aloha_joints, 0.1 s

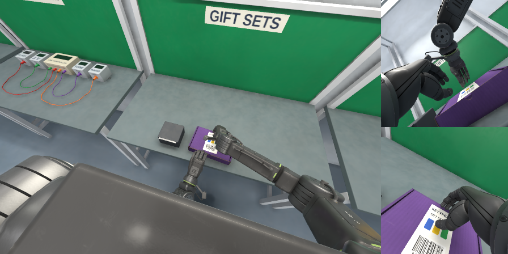R joints 38 21 -79 86 -1 -55 93, 511 8 80, 12 27 -95, 99 -7 10, 32, tips 10 15 104, 18 58 105, 3 61 105, -11 59 102, -23 61 92. L joints -21 7 -36 85 39 47 -41, 370 29 102, 87 -12 -47, -47 6 -88, 16, tips 13 -25 104, 17 -54 105, 3 -54 105, -11 -54 102, -23 -56 91. Torso joints 887. Base. Head 17 57. Camera 120 20 743, 51 16 -84, 29 -96 0
[-0.369, 0.121, -0.634, 1.486, 0.675, 0.817, -0.719, 0.20, 0.013, -0.025, 0.104, 0.017, -0.054, 0.105, 0.003, -0.054, 0.105, -0.011, -0.054, 0.102, -0.023, -0.056, 0.091, 0.660, 0.361, -1.372, 1.501, -0.022, -0.952, 1.617, 0.40, 0.010, 0.015, 0.104, 0.018, 0.058, 0.105, 0.003, 0.061, 0.105, -0.011, 0.059, 0.102, -0.023, 0.061, 0.092, 0.887, 0.000, 0.000, 0.000, 0.297, 1.002]

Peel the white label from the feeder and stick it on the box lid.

[-0.456, 0.268, -0.594, 1.653, 0.732, 0.797, -0.703, 0.21, 0.013, -0.025, 0.104, 0.017, -0.054, 0.105, 0.003, -0.053, 0.105, -0.011, -0.054, 0.102, -0.023, -0.055, 0.091, 0.570, 0.432, -1.345, 1.631, -0.102, -0.900, 1.707, 0.33, 0.012, 0.019, 0.105, 0.018, 0.058, 0.105, 0.003, 0.059, 0.105, -0.010, 0.059, 0.102, -0.023, 0.061, 0.092, 0.888, 0.000, 0.000, 0.000, 0.295, 1.002]
